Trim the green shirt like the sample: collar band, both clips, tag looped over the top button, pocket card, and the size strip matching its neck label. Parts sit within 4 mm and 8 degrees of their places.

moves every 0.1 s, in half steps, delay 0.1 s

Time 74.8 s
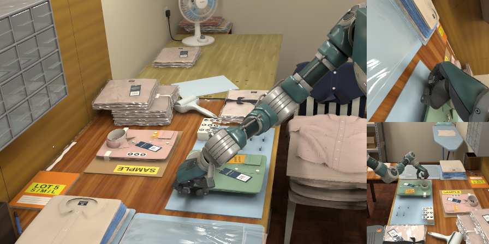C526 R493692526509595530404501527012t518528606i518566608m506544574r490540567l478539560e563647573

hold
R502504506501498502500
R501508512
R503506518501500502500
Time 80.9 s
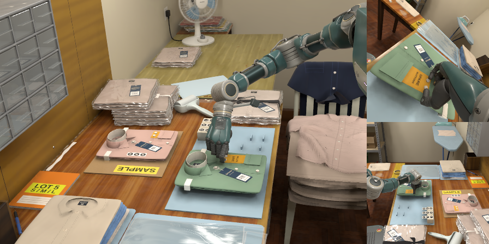C526 R519690571498600500474499403016t517525607i517567608m507544567r490542560l479540555e588627642

R509500496
R513500495
R515500496
R514500496
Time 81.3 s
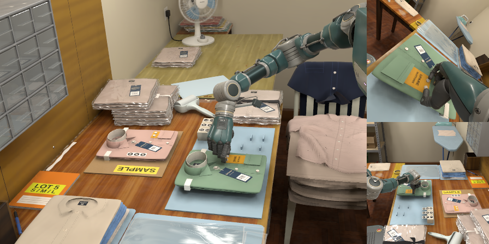C526 R521690570498600500473499404016t517525607i517567608m507544568r490542560l479540555e589627642

hold
R505500497
hold
hold
R513500495
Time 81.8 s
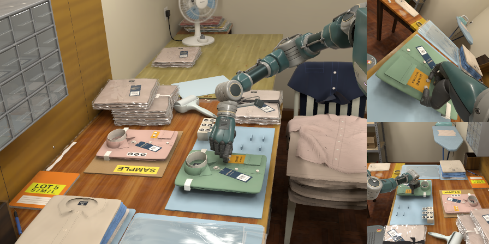C526 R522690570498600500473499404016t517525607i517567608m507544568r490542560l479540555e590626643

R527500491500502500500
R533500491
R533502491
R527502493e509490510
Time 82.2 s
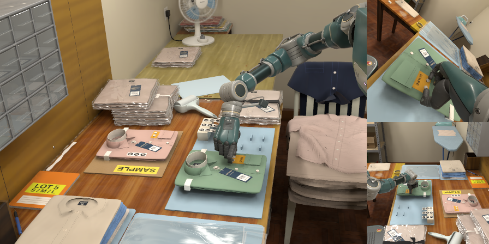C526 R526690569498600500472499404016t517525606i517567608m507544568r490542560l479540555e592626644

R521500493500502500500t500501499i500498499e506492507
R513500495t500501500i500499500
Rt500499500i500501500
Rt500498500
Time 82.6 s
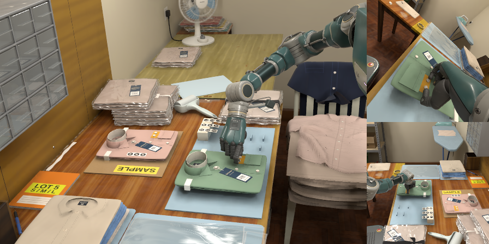C526 R531690568498600500471499404016t517525607i517568608m507544568r490542560l479540555e594625646

Rt500497500i500503500
Rt500497500i500503500
Rt499497500i499504500
Ri499504500
